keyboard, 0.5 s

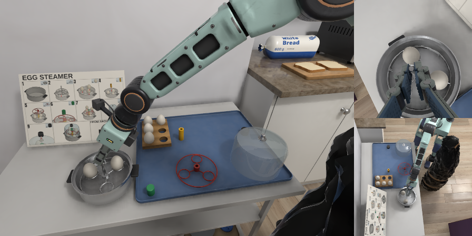R -235 423 397, -55 83 12, 20 -1 98, 8. Base. Camera 544, 0 57 82, 100 0 0

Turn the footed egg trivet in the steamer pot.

> w2 q17 x8
